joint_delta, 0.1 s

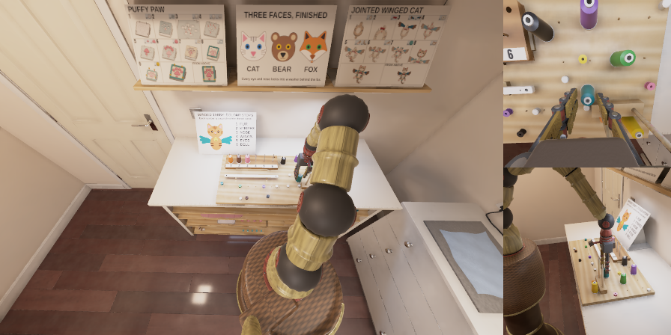R joints 48 22 34 91 0 34 -17, 403 -412 952, -1 1 -100, -52 -85 0, 41. Torso joints 326. Base. Camera 41 148 1811, 52 -30 -80, -50 -87 0

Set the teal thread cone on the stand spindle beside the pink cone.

R500500500500500500500460 B500500500
